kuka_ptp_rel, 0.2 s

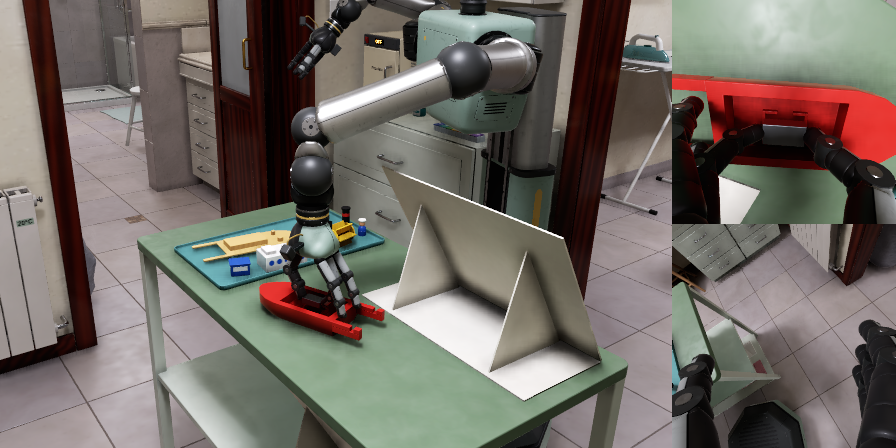R joints 84 126 -57 142 -63 11 -139, 372 -467 302, 68 4 -73, -15 -97 -20, 126, tips 0 -75 145, 23 74 147, 0 74 147, -23 74 147. L joints 104 48 -128 67 -68 17 -121, 595 481 49, 0 3 -100, 63 -78 -2, 35, tips 0 27 144, 23 -77 145, 0 -25 146, -23 -80 145. Torso joints 713. Base. Camera 900 1587 654, -28 -88 -37, -95 30 1

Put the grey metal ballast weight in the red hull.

L: PTP_REL {A1 -0.64, A2 -0.10, A3 0.03, A4 -0.21, A5 0.55, A6 -0.13, A7 0.10}
L: GRIP(19.9)
